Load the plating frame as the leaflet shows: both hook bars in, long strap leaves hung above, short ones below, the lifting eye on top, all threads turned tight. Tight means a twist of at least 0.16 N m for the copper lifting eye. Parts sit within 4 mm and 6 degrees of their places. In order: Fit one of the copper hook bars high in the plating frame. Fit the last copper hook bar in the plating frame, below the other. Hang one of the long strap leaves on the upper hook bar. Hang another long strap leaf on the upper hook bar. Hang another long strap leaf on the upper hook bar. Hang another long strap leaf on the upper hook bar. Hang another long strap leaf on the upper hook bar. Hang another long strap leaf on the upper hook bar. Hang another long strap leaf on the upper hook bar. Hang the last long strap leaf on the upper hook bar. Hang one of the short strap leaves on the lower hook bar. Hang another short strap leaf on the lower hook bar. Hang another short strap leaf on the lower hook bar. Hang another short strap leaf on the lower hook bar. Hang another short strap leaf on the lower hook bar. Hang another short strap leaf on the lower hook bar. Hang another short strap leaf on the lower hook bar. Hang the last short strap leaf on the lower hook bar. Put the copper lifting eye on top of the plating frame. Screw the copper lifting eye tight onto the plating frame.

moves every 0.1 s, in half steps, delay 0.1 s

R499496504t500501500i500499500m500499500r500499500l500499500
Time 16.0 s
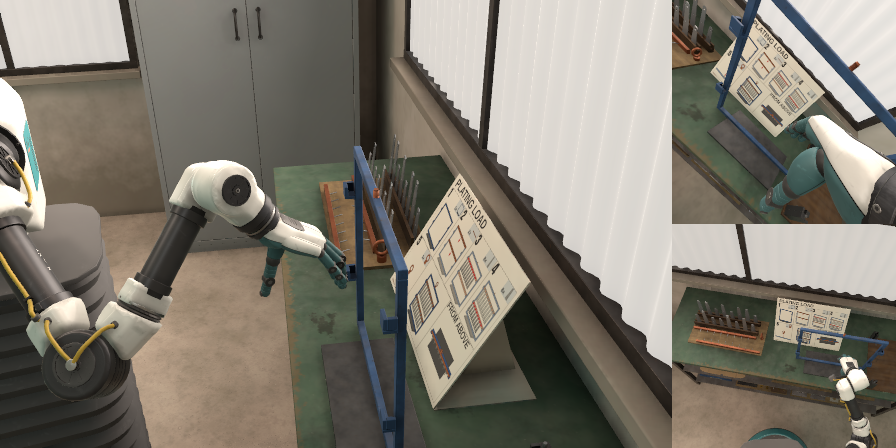C530 R481653474500600500595500532096t515488623i521606624m504606625r487607622l472604602e407657434

R492502512500494500500t500512501i500488501m500488500r500488500l500491505
R482512526500486500500t500511501i500486501l500492504
R466526544499476502500t500513501i500488501m500488500r500489500
R455536560499466502500t500506500i500495500m500495500l501495502
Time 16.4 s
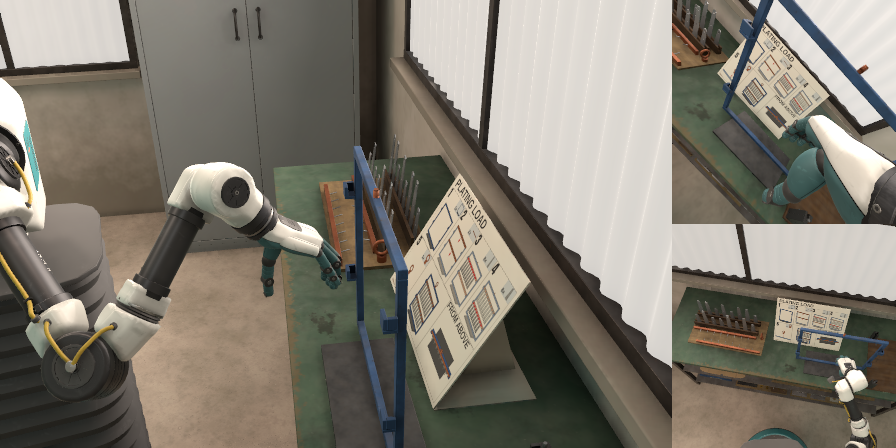C530 R479655477500600500593500537080t515499624i521593625m504595625r487596622l472596607e406658434

R450542569498460501500t500504500m500495500r500495500l500497501
R449544572498458501500t500506500i500498500m500499500
R449544572499458502500t501517500i500492500m500495500
R447542572499458502500t500499500i500500499m500499500
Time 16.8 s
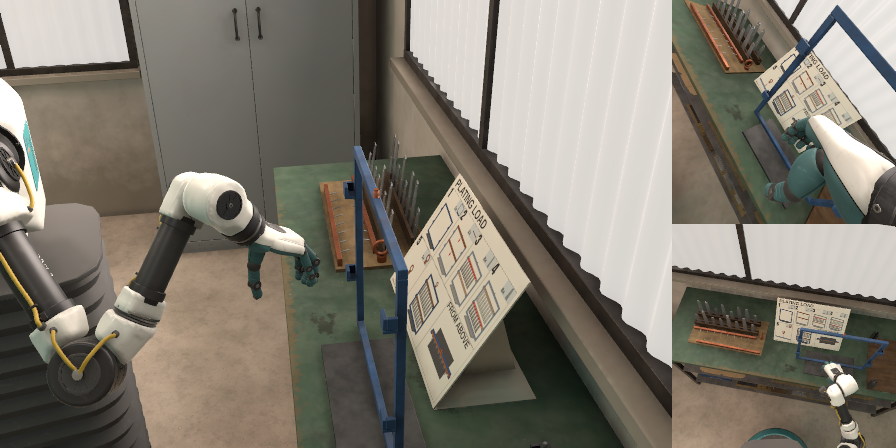C530 R469664490499600499580502560068t515506624i521589626m504590625r488590622l473589609e402667443

R454538563499464502500t500495500i500502500
R462530551499470502500
R478518533499482502500
R489506516
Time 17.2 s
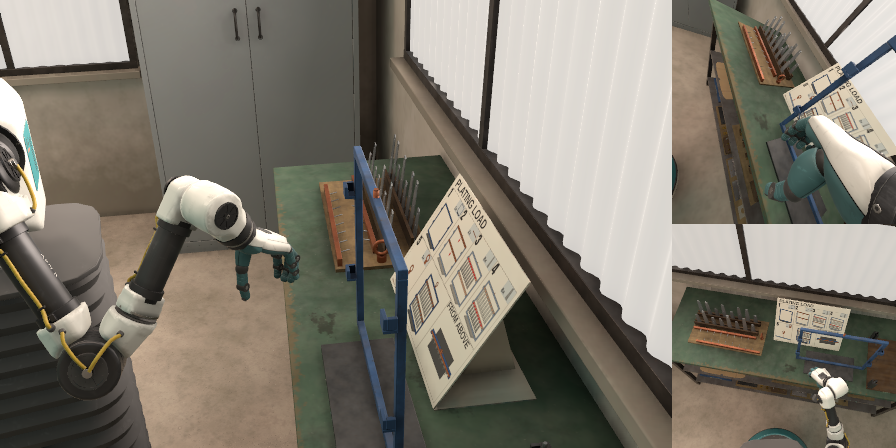C530 R461671501498600498564503577069t515505625i521589626m504589625r488590622l473588609e397677457

hold
R498496501500500500500
hold
hold
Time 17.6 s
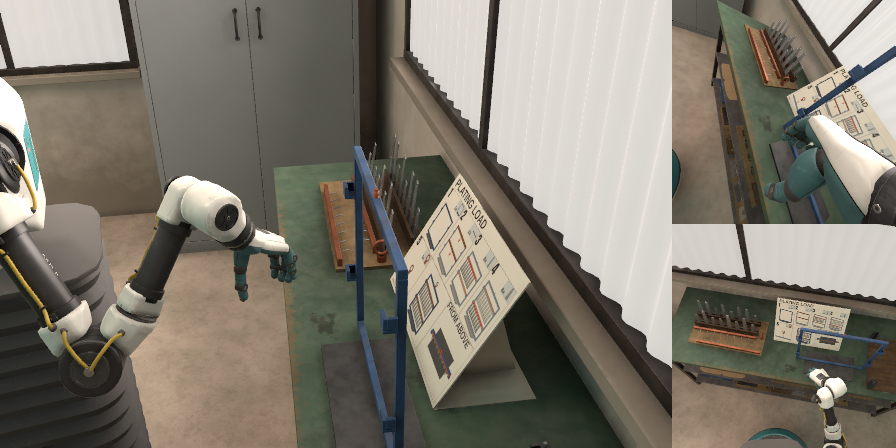C530 R461672501498600498563503578069t515505625i521589626m504589625r488590622l473588609e396678460

hold
R499498502
hold
B502500505
B505501513
B508502523
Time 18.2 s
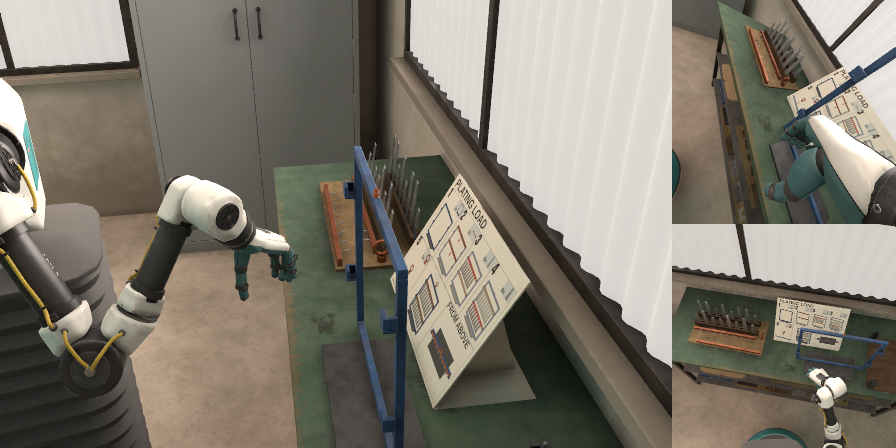C530 R461672503498600498562503579069t515505625i521589626m504589625r488590622l473588609e397678460

B511503532
B515504540
B517504547
B520505555
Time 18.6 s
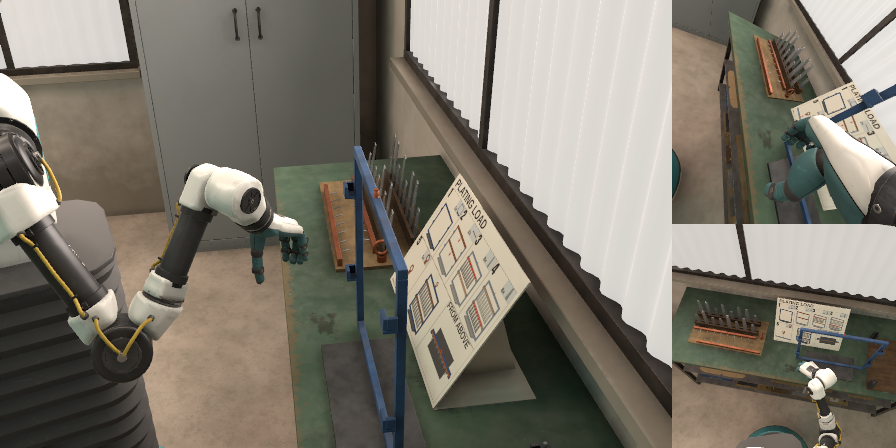C530 R467672518498600498554503584069t515505625i521589626m504589625r488590622l473588609e406678468

B522506562
B524507568
B526507574
B528508577
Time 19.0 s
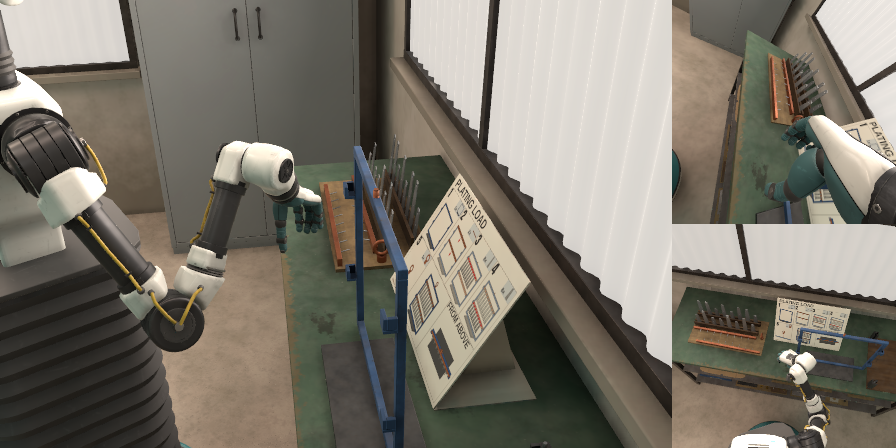C530 R473672547499600497537503593069t515505625i521589626m504589625r488590622l473588609e422678486

B529508580
B529508583
B529509584
B530509583
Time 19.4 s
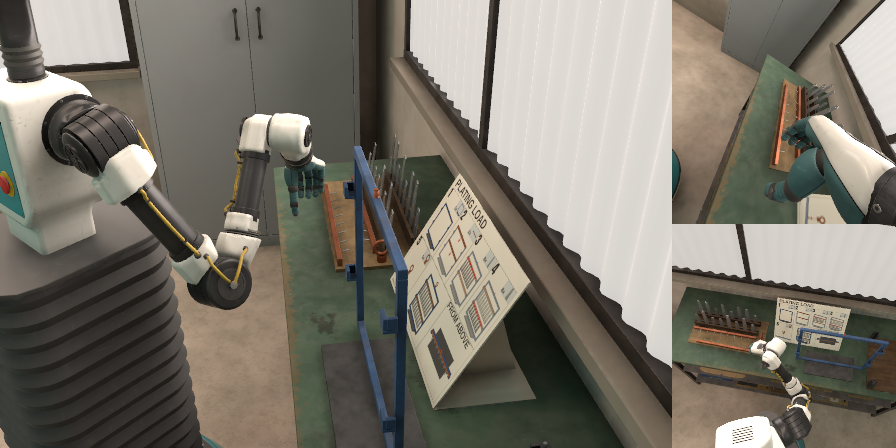C530 R474672585499600497514503599069t515505625i521589626m504589625r488590622l473588609e439678513

B530508583
B528508581
B527508578
B526508574
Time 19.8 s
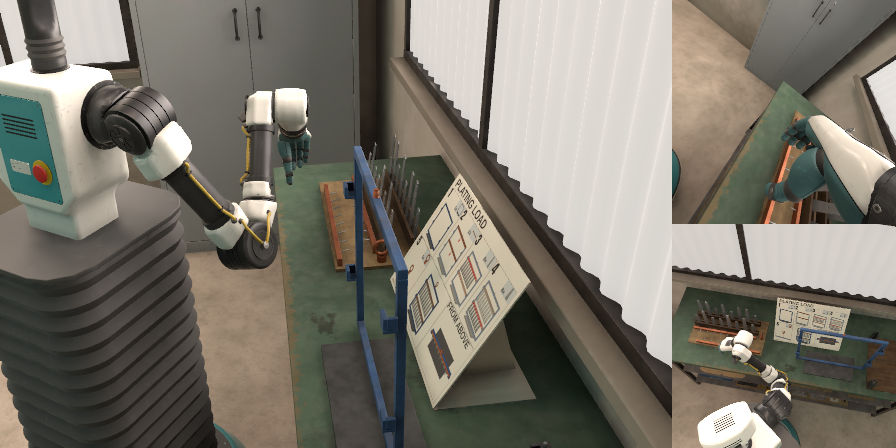C530 R465672623500600497489503599069t515505625i521589626m504589625r488590622l473588609e448678545

B525507568
B523506563
B520505557
B517504550
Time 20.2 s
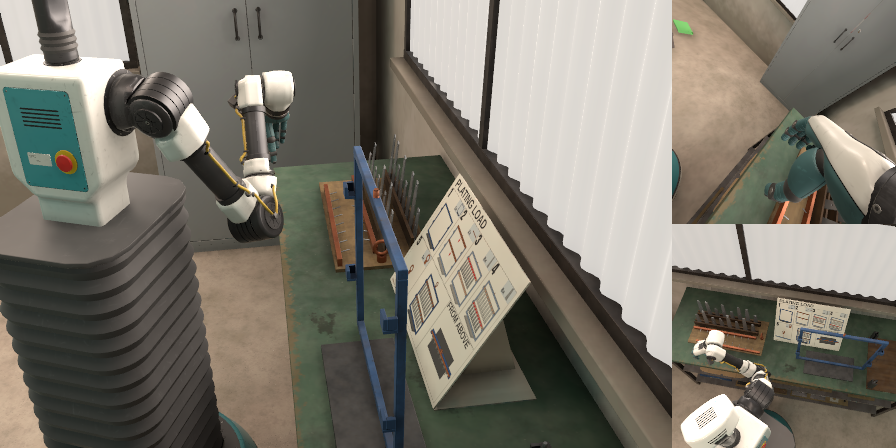C530 R451672652501600497470503595069t515505625i521589626m504589625r488590622l473588609e450678572

B515504541
B512503532
R496496499 B508502524
B505501515
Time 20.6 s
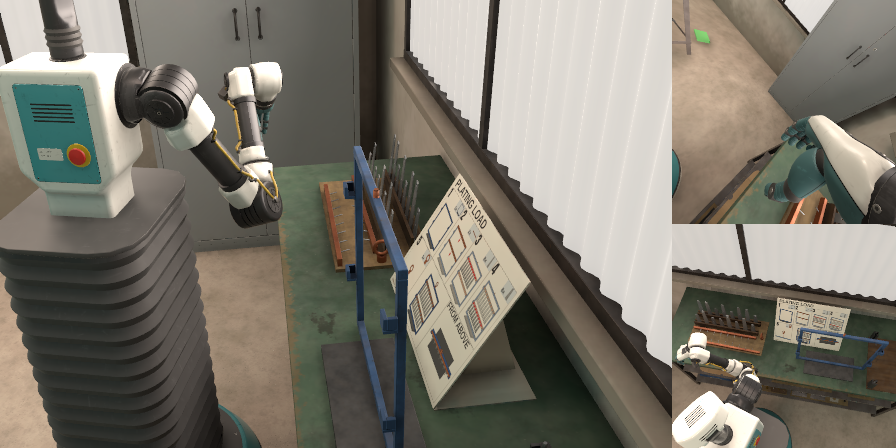C530 R440672667501600497459503591069t515505625i521589626m504589625r488590622l473588609e449678589

hold
hold
hold
hold
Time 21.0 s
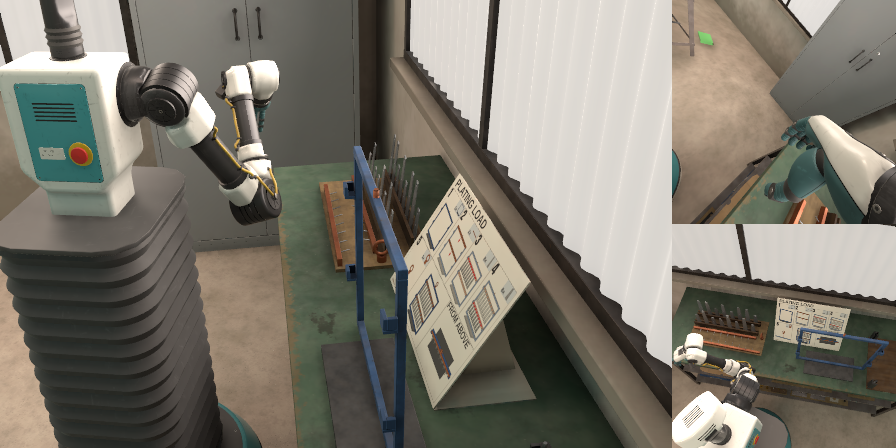C530 R439672669501600497457503590069t515505625i521589626m504589625r488590622l473588609e448678593

hold
R510506495500492500500t500505500i500495500m500494500r500494500l499497500
R525514485501482498500t500511500i500489500m500488500r500488500l499491500
R545524474499470498500t500511500i500489500m500488500r500488500
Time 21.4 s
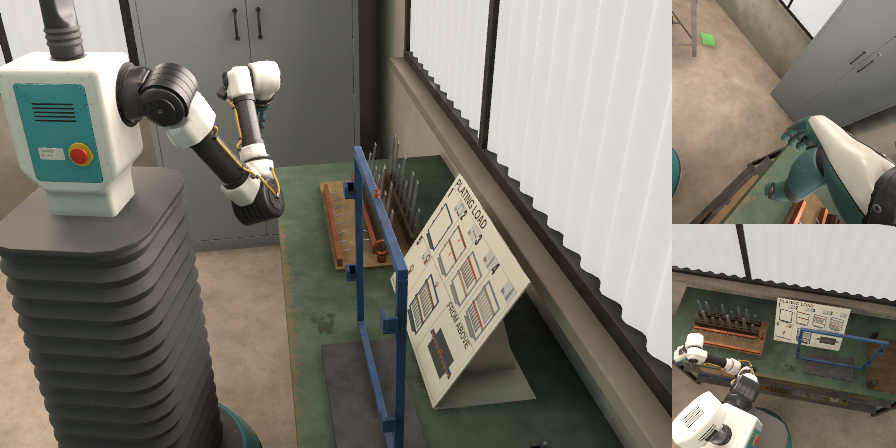C530 R440673668501600497455503589064t515507625i521586626m504586625r488586622l473585610e450677592

R553530468499462498500t500510500i500489500m500488500r500488500l500495498
R558532465499458498500t500510500i500488500m500488500r500488500l500493499
R558532465499458498500t500510500i500492500m500495500r500495500l500490500
R558532467498458499500t500509500i500493500m500494500r500495500l500495500
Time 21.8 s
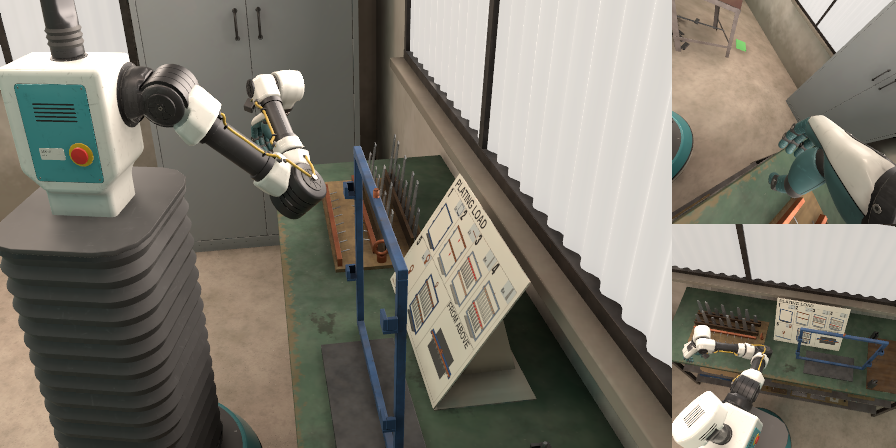C530 R451679662504600497434505575035t515520625i521571626m504570626r488570622l472575609e473663577

R558534467498458499500t500504500r500497500l500496500
R560534468499458498500t500503499i500496499m500498499
R560534468499458498500t500501500i500499500m500499500
R560534468499458498500
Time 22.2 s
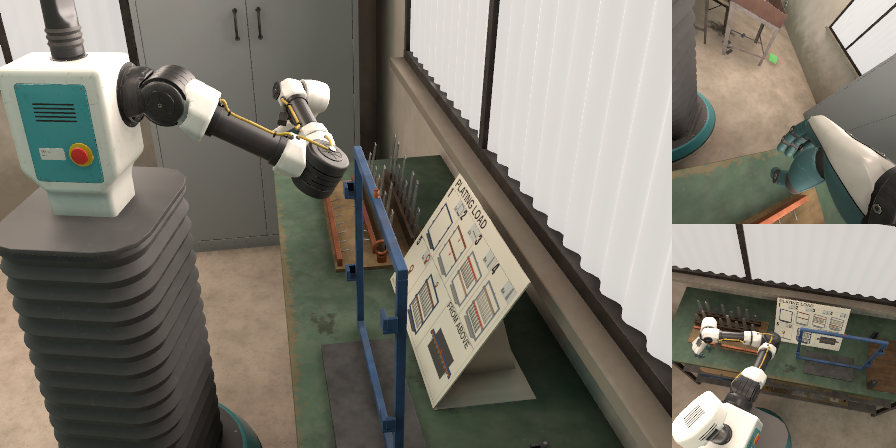C530 R463686656507600497416507553024t515527624i521566625m504567625r488567622l472569609e486647568

R560534468499458498500i500501500
R560532468499458498500
R558534467497458497500
R555536469497460497500
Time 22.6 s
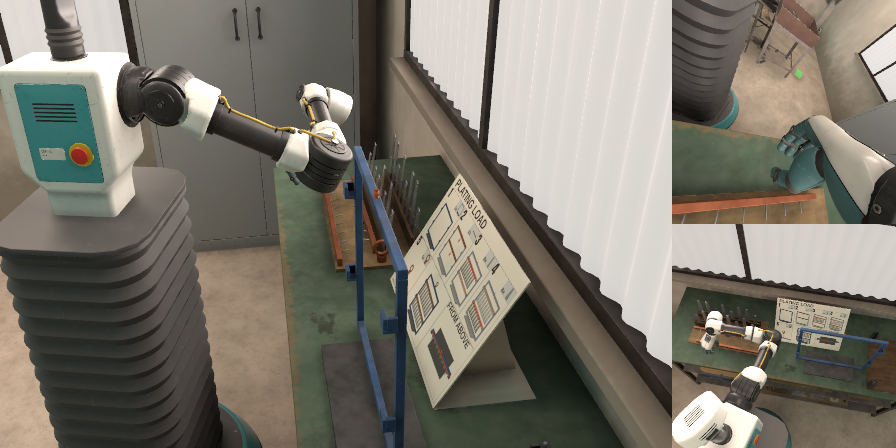C530 R475693649508600499404508527024t515527625i521566625m504566626r488567622l472569609e488643568

R550540471499460498500
R543542475499462498500
R538546478499464498500
R530544482499468498500
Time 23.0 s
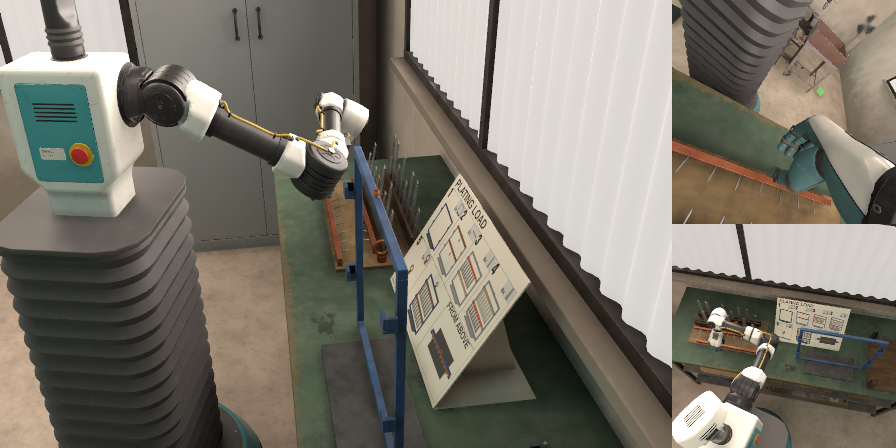C530 R484700645510600500401510504024t515527625i521566625m504566626r488567622l472569609e485648570

R523538486501472498500
R513524491501482498500
R506510495
hold
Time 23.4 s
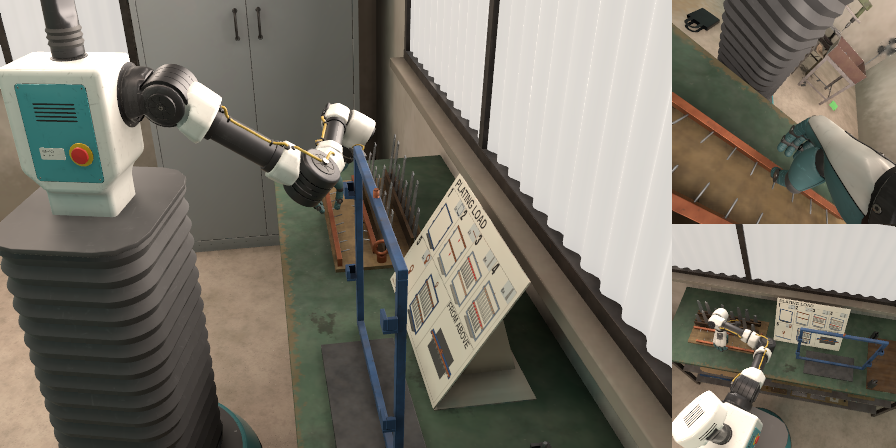C530 R489709642510599502402510485024t515527625i521566625m504566626r488567622l472569609e481655574

R498498499500500500500
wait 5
R498496499
hold
R496492499
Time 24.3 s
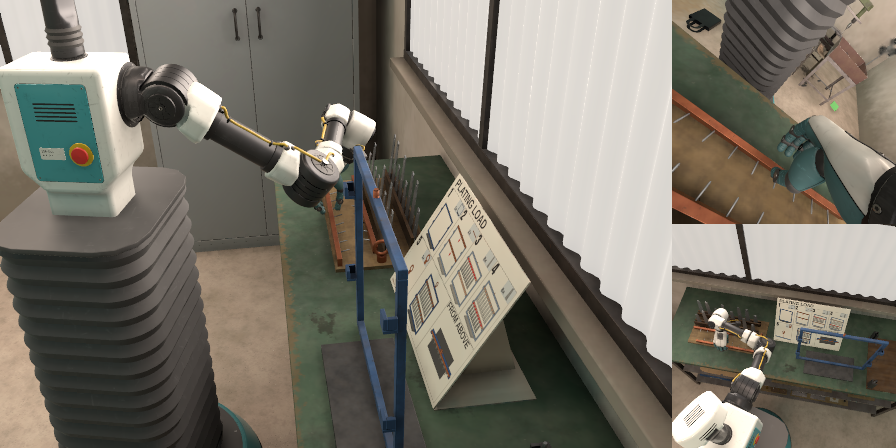C530 R490709642510599502402510485024t515527625i521566625m504566626r488567622l472569609e481655575

hold
hold
hold
R504510501499498502500
R508524502499496504500
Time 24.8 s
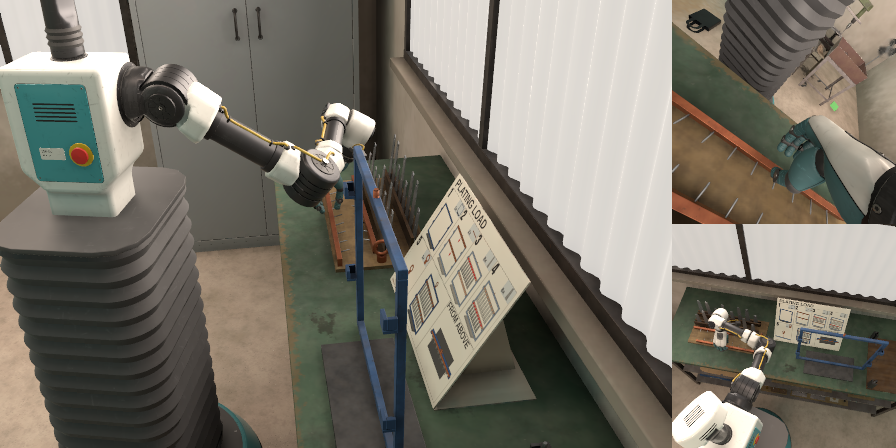C530 R489708642510599502402510485024t515527625i521566625m504566626r488567622l472569609e481655574

R506534502498496506500
R504534501
R500530500
R498524499
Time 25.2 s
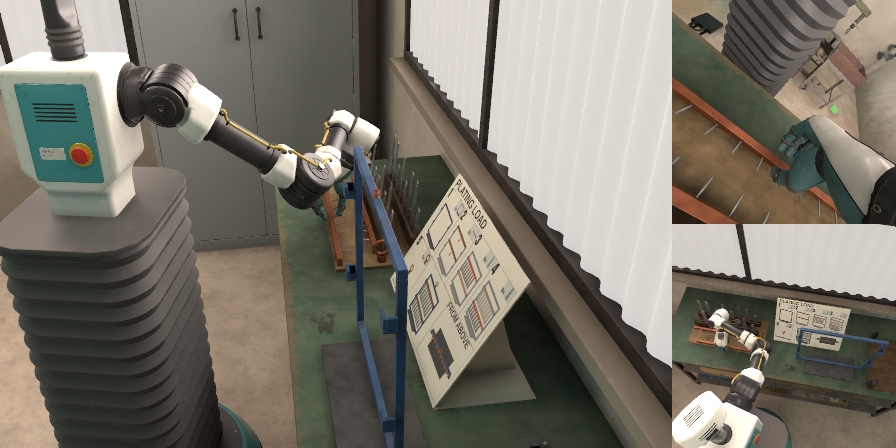C530 R491714642507600501402507483024t515527625i521566625m504566626r488567622l472569609e477659578

R498512499
R498504499
hold
hold
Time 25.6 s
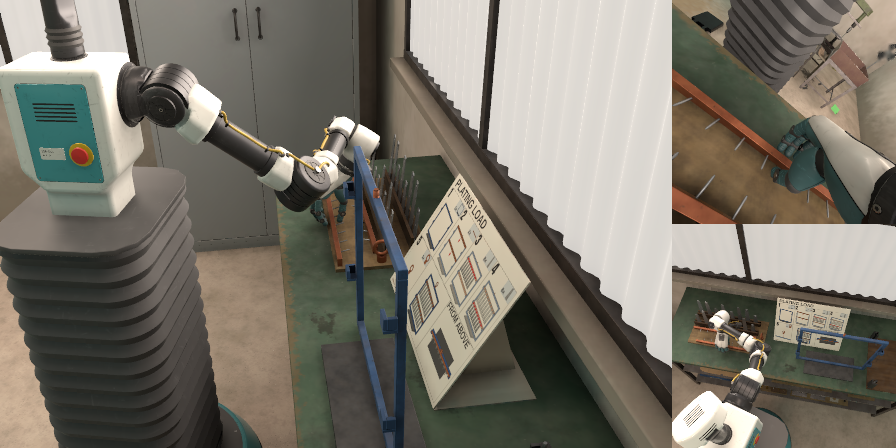C530 R491718642507600501402507483024t515527625i521566625m504566626r488567622l472569609e476661580

hold
Rt500506500i500495500m500494500r500495500l500495500
hold
Rt500506500i500495500m500494500r500495500l500495500
Rt500506500i500495500m500494500r500494500l500494500
Rt500505500i500495500m500494500r500495500l500494500
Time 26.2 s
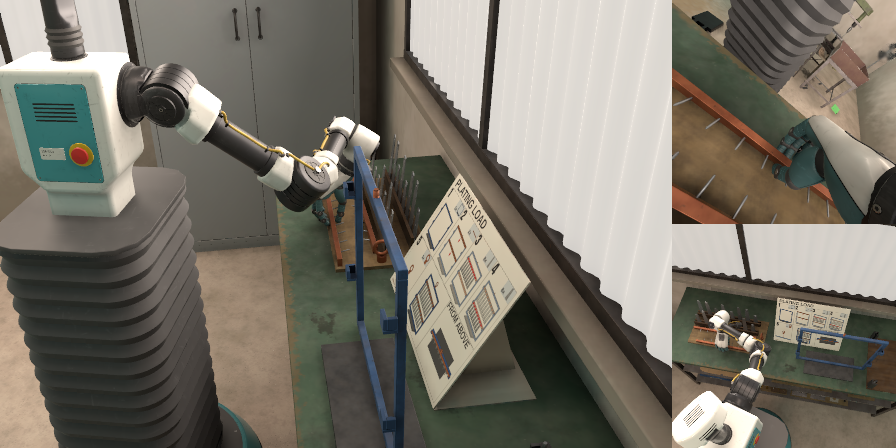C530 R491718642507600501402507483013t515533625i521562625m504561626r488562622l472564609e476661580

Rt500506500i500495500m500497500r500494500l500494500
Rt501515494i500493497m500496497r500495500l501495500
Rt503530486i499485494m500492495
Rt505540476i499479489m501488493r501493497
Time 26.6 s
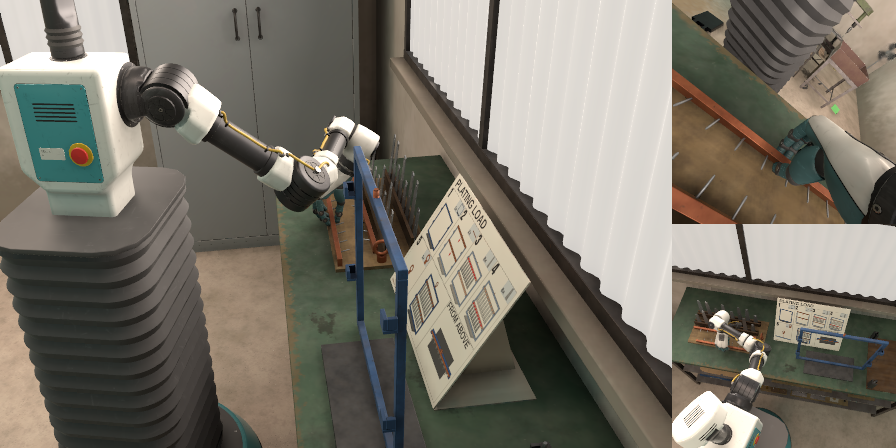C530 R491718642507600501402507483008t515535626i521559626m504558627r487556622l472558609e476661580

Rt505539478i499479490r501492496
Rt505539478i499478490m501487494l500499500
R496496499500500500500i502479491
Rr501493497
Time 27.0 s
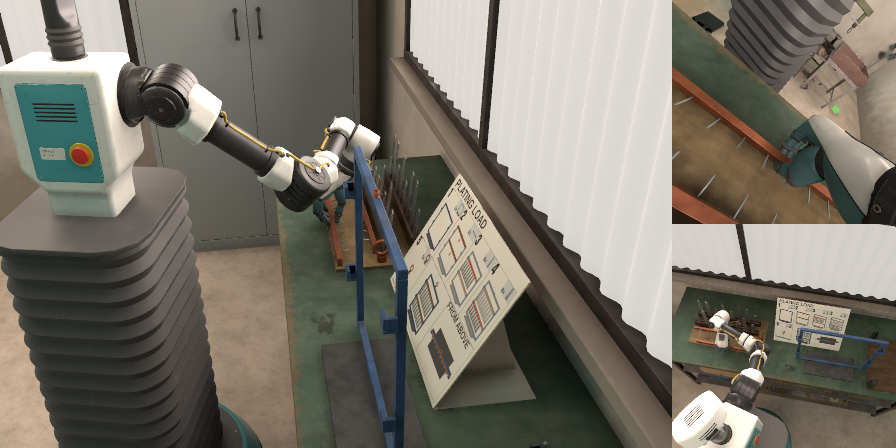C530 R491718642507600501402507483005t515537624i519558625m504557625r487556622l473555609e475661580

hold
hold
R497486497
R495474496501500498500
R490460497
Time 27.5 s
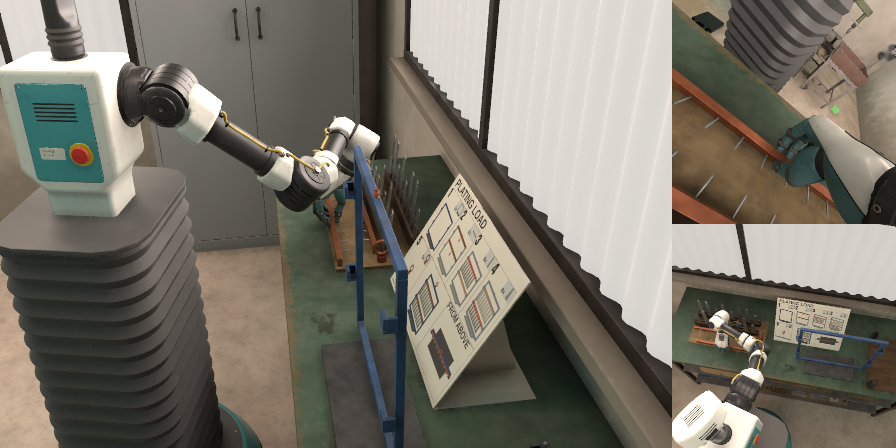C530 R491718642507600501402507483005t517537624i525558625m504557625r487555622l473555609e476661580

R488450498501500496500
R488448498
R490458499t502539478i495478490
R494472500
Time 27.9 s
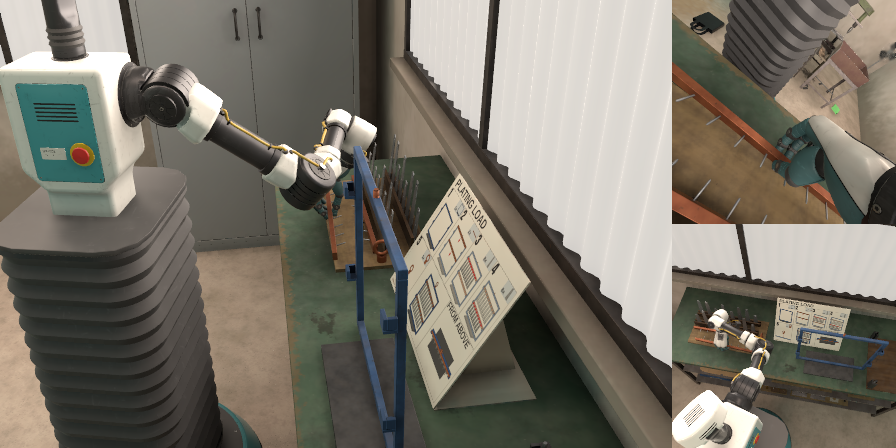C530 R489712642509600501402509483005t518537624i525558625m504557625r487555622l473555609e479657576

hold
R498490499
Rt502537479i501475488
hold
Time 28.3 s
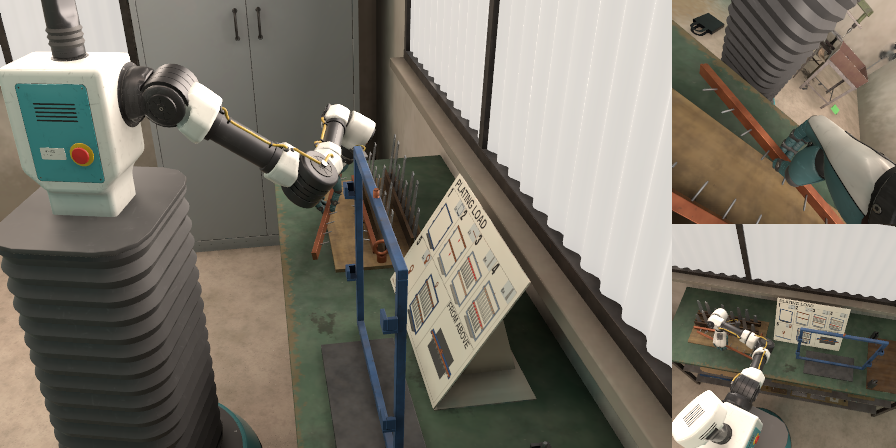C530 R489709642509600501402509483004t519539624i518561626m504556625r488551620l473555609e480656576

Rt498535480i501471486r500500501
Rt495535480m501491495r500499500
Ri497472487m501490495r501496498
Ri499474488m501488494r501493497
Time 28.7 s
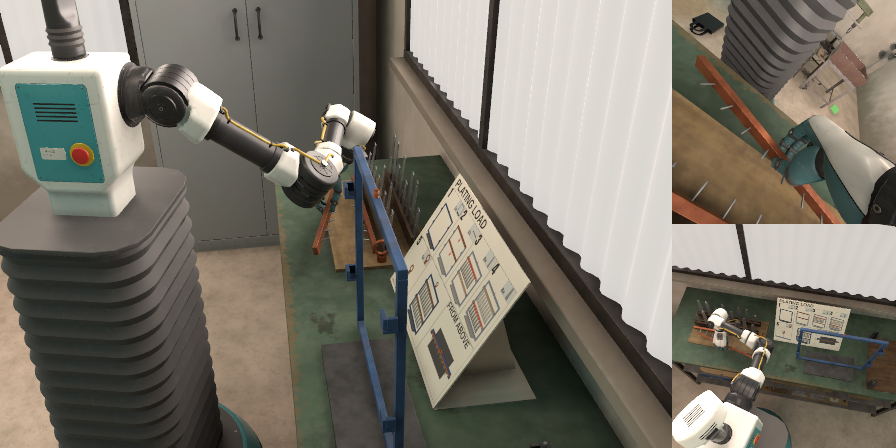C530 R489709642509600501402509483004t519540624i521561626m504557626r487553621l473555609e480656576

R493486504500502500500t497535481m500488494
R486476511500508500500
R476464524500514500500
R466452538499522502500t496535480r501493497
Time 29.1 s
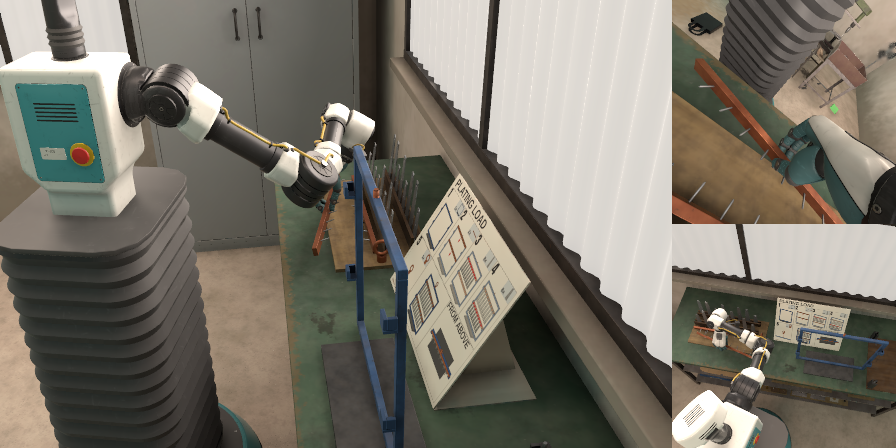C530 R488708643508600501402509484004t519539624i521561626m504556625r487552621l473555609e480656576

R456444549499528502500
R452440557501532502500
R451440558501536502500
R454442562501538502500t495535480m501490495r502494497
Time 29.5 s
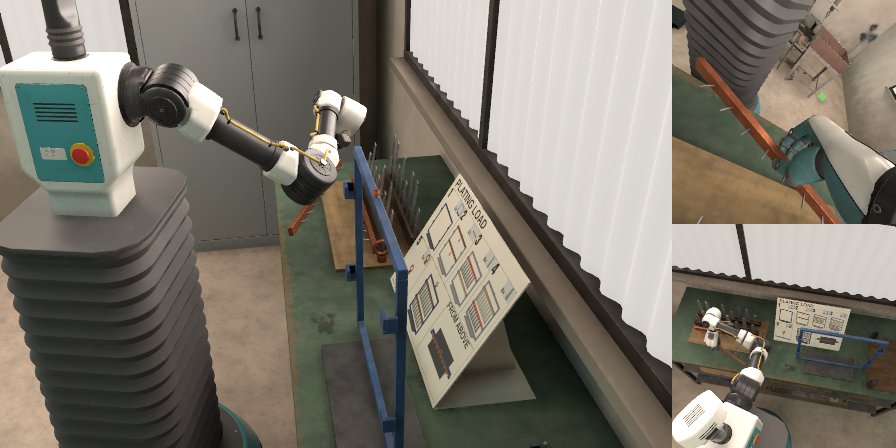C530 R482701651508600500400508499004t519539624i521561626m504556625r487551621l473555609e479657580

R459448561501538502500
R461452561501540502500
R461454559501540502500t493535480r501493496
R461454559501540502500
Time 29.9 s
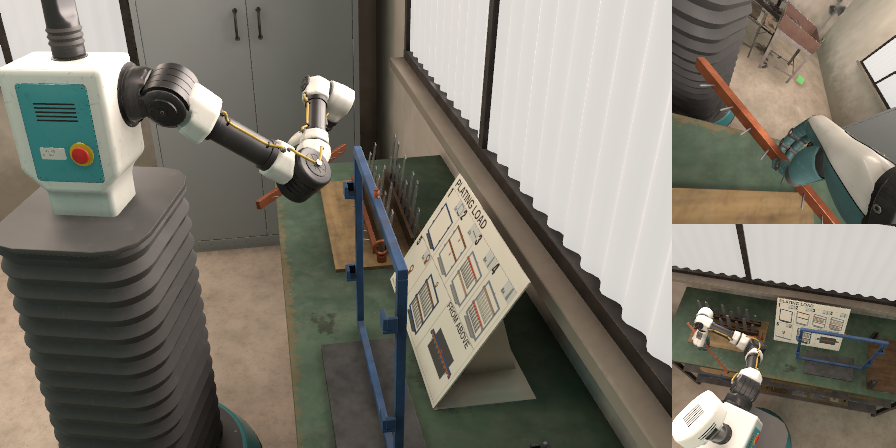C530 R474692663506600498403506524004t519539624i521561626m504556625r488551621l473555609e475659587

R462454556502538501500
R465456554502540501500
R470462545502540501500
R475468534504540501500
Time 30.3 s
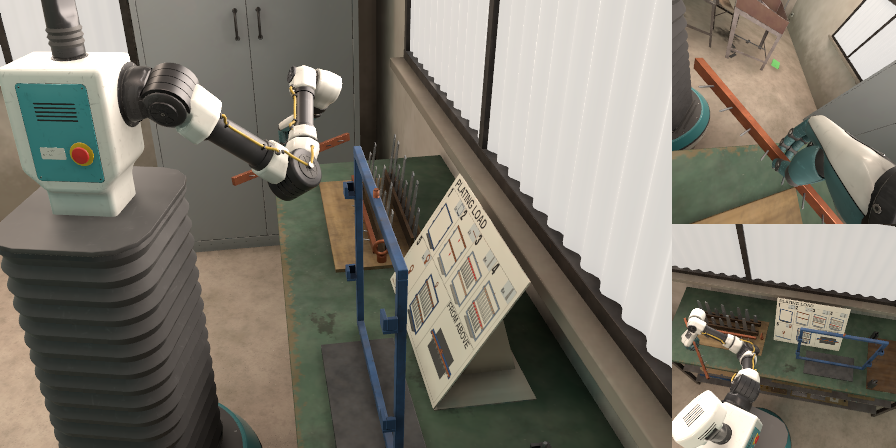C530 R466684676504600497415505552004t519539624i521561626m504556625r487551621l473555609e470662595

R479474523504540501500t492535480r502492496
R485482514504540501500
R487486509502540501500
R490488505502538499500
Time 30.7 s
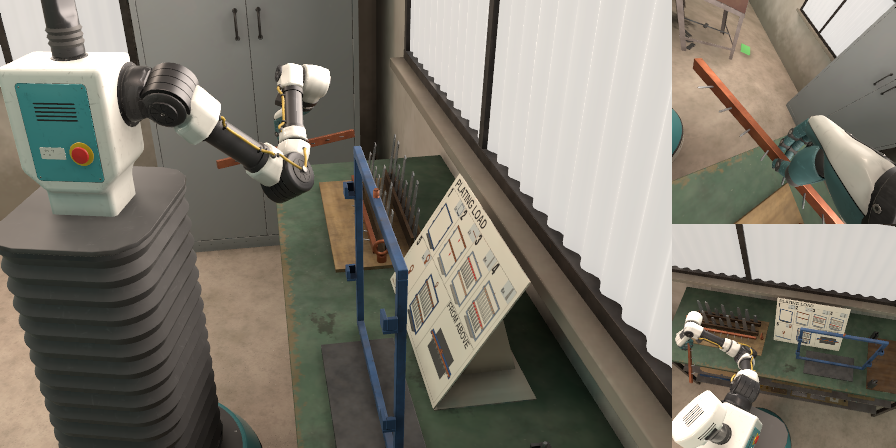C530 R462681681502600498432503573005t518538624i521560626m504556625r488551621l473555609e466665596

R489488503502538499500
R491488503504540499500
R491488502504540501500
R491488502502540501500
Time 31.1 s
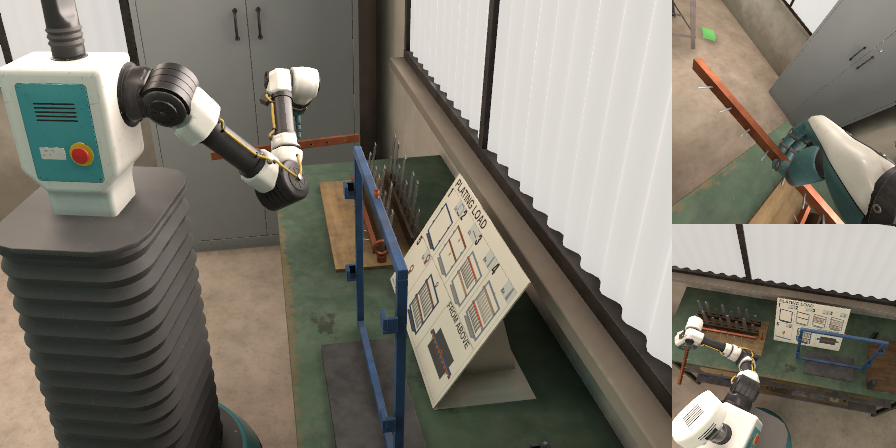C530 R461680682502600499454502589005t518538624i521560626m504556625r489551621l473555609e462669593

R489488503502540499500
R489488503502540499500
R491488503502540499500
R491488503502538499500
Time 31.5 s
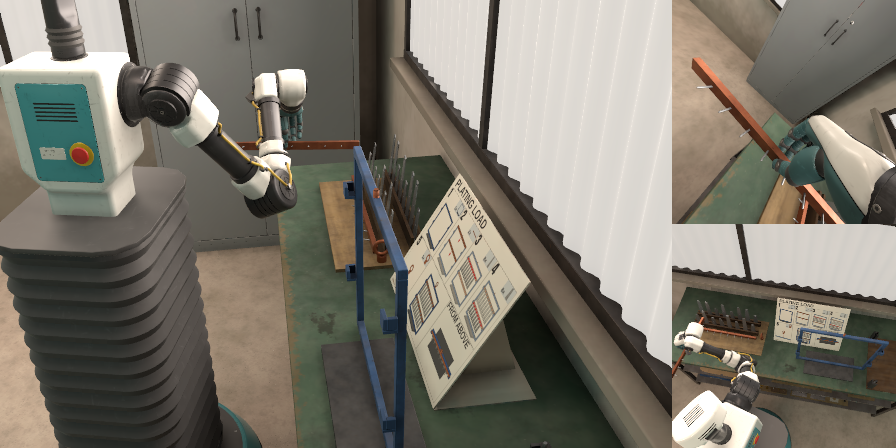C530 R460680683501600500479500598005t518538624i521560626m504556625r489551621l473555609e455674593

R491488503502538499500
R491488503502538501500
R491488503502540501500
R489488503502540499500m501491496r501492495
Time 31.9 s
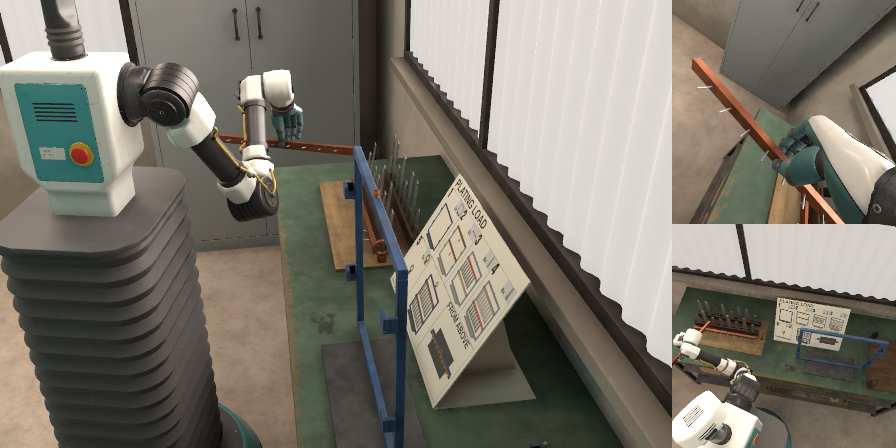C530 R458679684502600501506498600005t518538624i521560626m504556625r489551621l473555609e445678597

R489488503502540499500
R489488503502538499500
R491488503502538501500
R491488503502538499500
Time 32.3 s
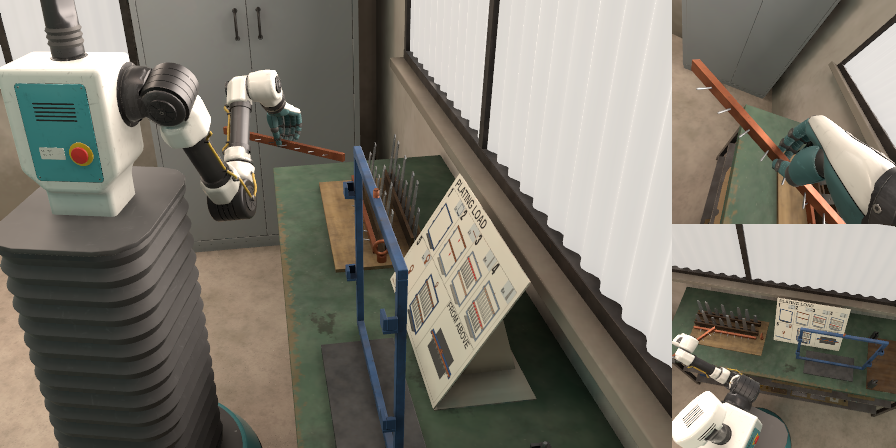C530 R457679685502600503532497595005t518538624i521560626m505556626r489552620l473555609e432680601

R493488504502536499500
R491490502502532499500
R494490500502524501500
R494490500502516501500
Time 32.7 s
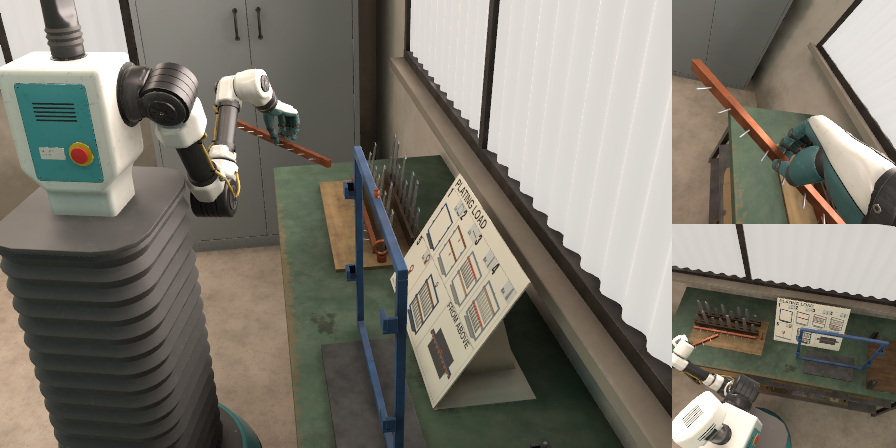C530 R456679686503600504554496584005t518538624i521560626m505556626r489552620l473555609e421680605

R496488499500510500500
hold
hold
hold
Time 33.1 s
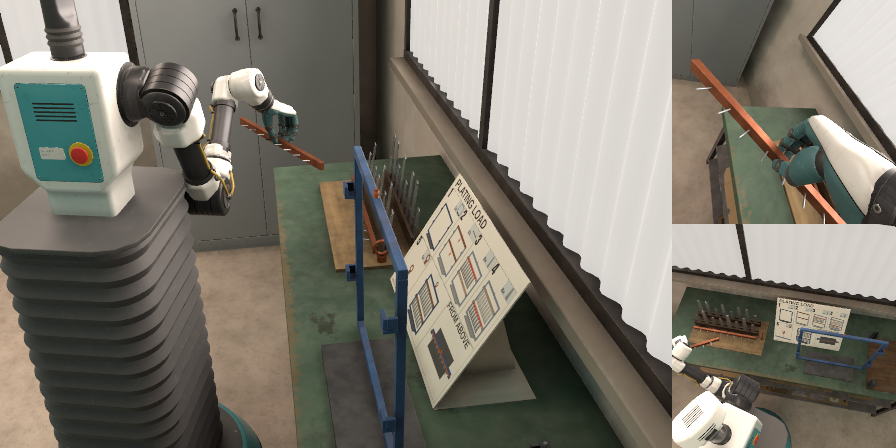C530 R455678687502600504561496579005t518538624i521560626m505556626r489551620l473555609e418680607

hold
hold
B498500498
R498490499502500499500 B492499492
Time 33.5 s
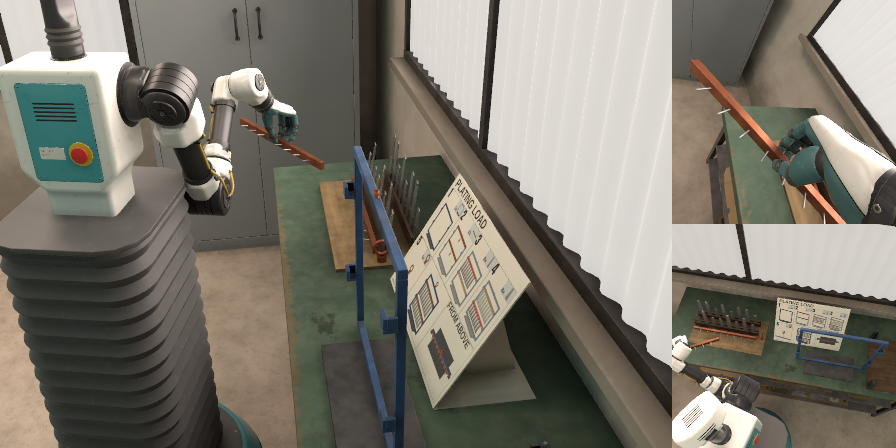C530 R455678687503600503561496579005t518538624i521560626m505556626r489552620l473555609e418680607

B483499484
B473498474
B463498465
R497488491 B456498458
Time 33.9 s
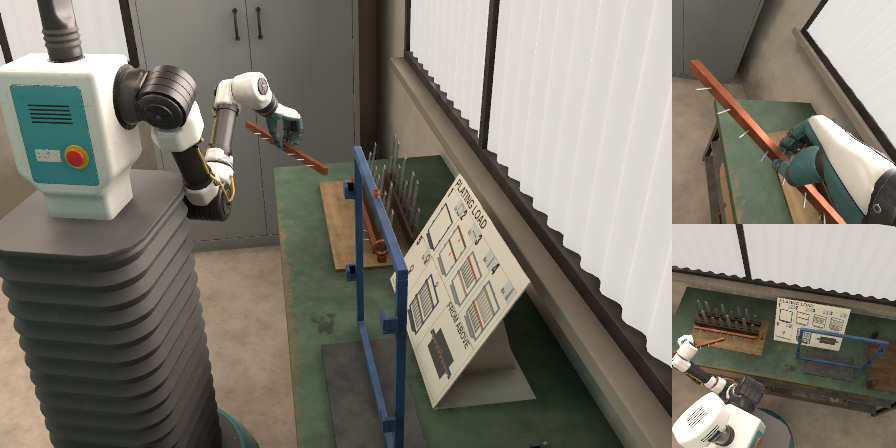C530 R460679677503600504564495576005t518538624i521560626m505556626r489552620l473555609e419680597

R495490494500500500500 B449498451
Rm500492497r500492495 B442497445
B437498440
B434498436
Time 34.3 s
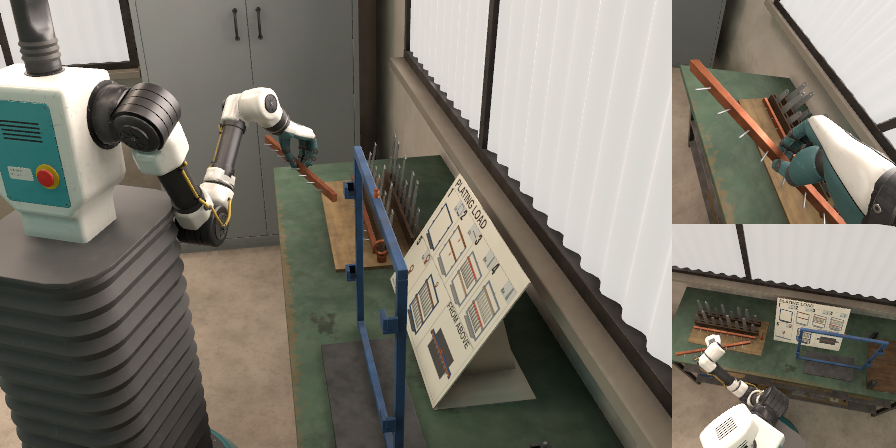C530 R472679641504600503575495567005t518538624i521560626m505556626r489552620l473555609e420680569

B430498432
B429498432
B429499432
B430499432
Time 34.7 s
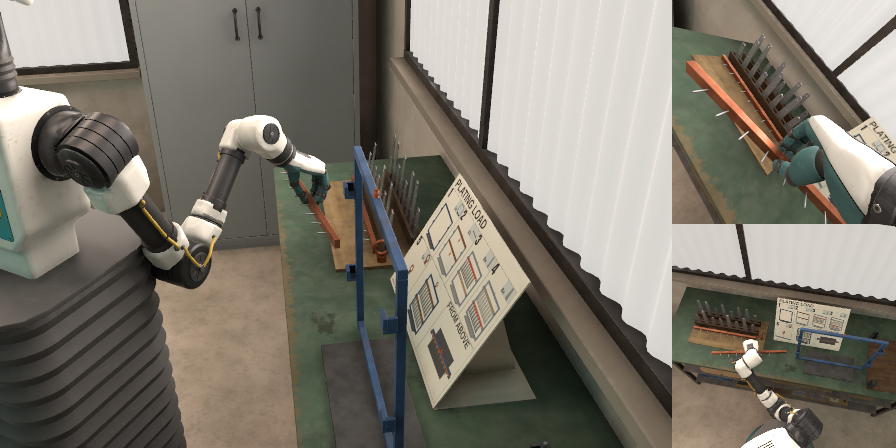C530 R479678591504600503586495551005t517538624i521560626m505556626r487552620l473555609e414680530

B433498435
B437498439
R499492502 B442498444
B448498450
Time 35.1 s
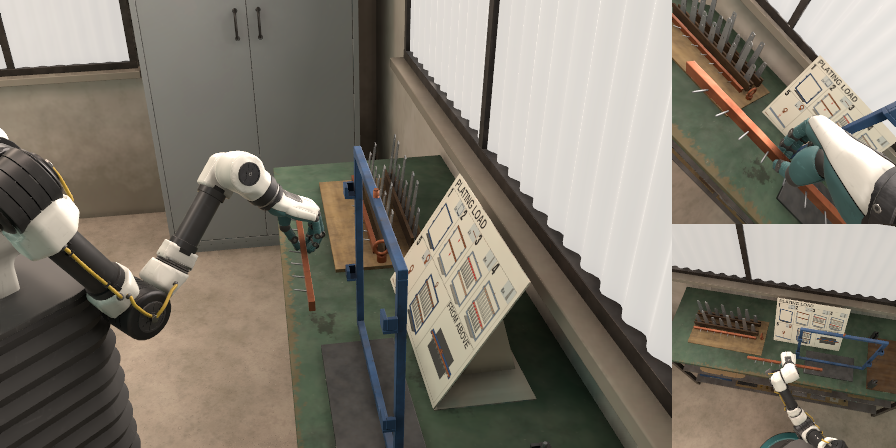C530 R476678540504600502594495533005t517538624i521560626m505556626r487552620l473555609e401680494

B455498457
B463498465
B472498473
B481498481
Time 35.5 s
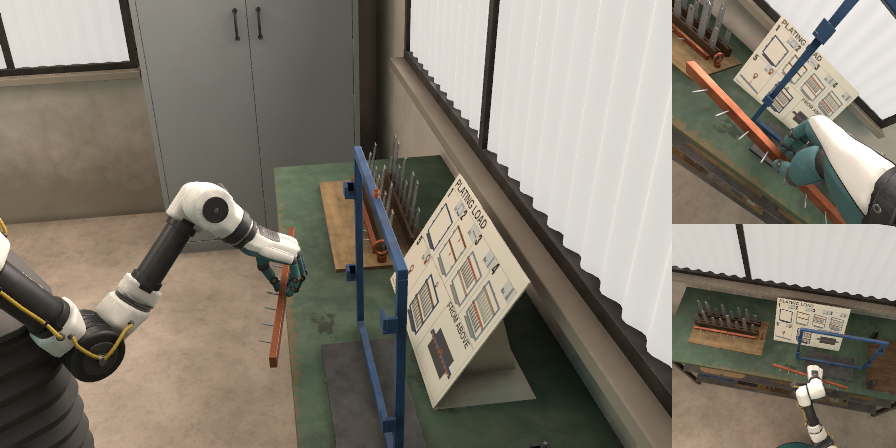C530 R469678506505600501598495520005t517538624i521560626m505556626r487552620l473555609e389680470

B490499490
Rm500492496r502490495
hold
hold
